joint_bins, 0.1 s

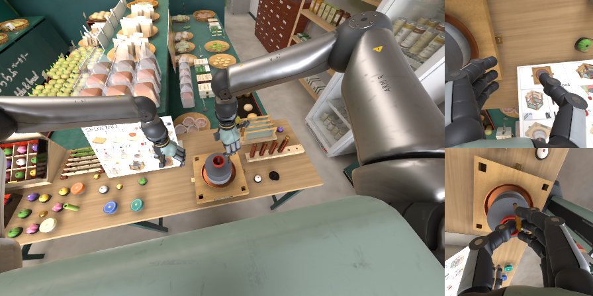R joints 104 22 -117 105 -70 13 -29, 466 -109 251, -12 -5 -99, -93 -34 13, 5, tips 0 -12 145, 23 4 145, 0 10 147, -23 3 145. L joints 95 30 -116 102 -66 -1 61, 499 151 187, -1 0 -100, 18 98 0, 67, tips 0 43 145, 23 -41 146, 0 -42 147, -23 -41 146. Torso joints 928. Base. Camera 126 -13 802, 54 -11 -84, -19 -98 0

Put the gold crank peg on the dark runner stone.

127 128 128 128 128 127 128 0 128 128 128 128 128 128 128 128 128 128 128 128 128 128 128 128 128 128 128 135 128 128 128 128 128 128 128 128 128 128 128 128 128 128 128 128
